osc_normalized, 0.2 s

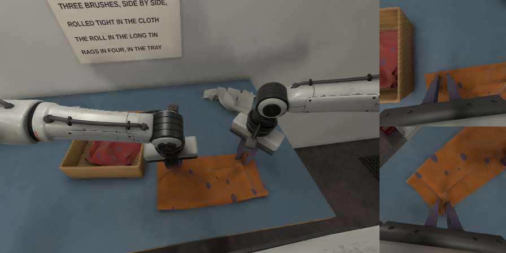R 395 -240 15, 1 0 -100, 77 64 1, 21. L 417 -10 18, 25 -1 -97, -7 -100 -1, 22. Base. Head -10 50. Camera 146 -13 520, 63 -11 -76, -18 -98 0

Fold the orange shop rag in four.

[-0.018, -0.017, 0.000, 0.004, 0.012, -0.001, 0.57, 0.003, 0.017, 0.000, -0.005, -0.003, -0.003, 0.54, 0.000, 0.000, 0.000, 0.000, 0.000]
